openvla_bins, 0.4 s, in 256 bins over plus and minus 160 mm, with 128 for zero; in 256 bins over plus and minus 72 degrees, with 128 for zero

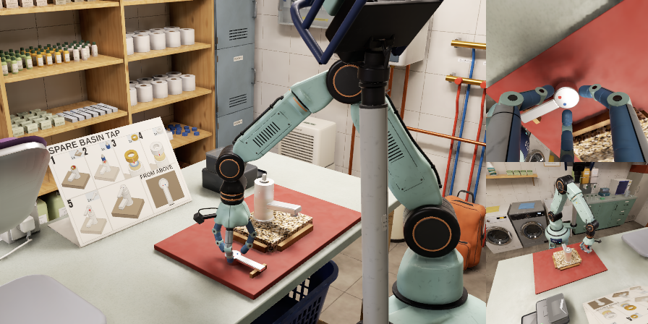R -27 235 1376, 0 93 38, 17 -37 91, 44, tips 0 -31 146, 26 15 146, -26 15 145. Base. Camera 773, 1 -93 -37

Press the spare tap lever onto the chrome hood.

128 136 131 128 128 128 59 128 134 129 126 127 129 132 126 129 128 128 128
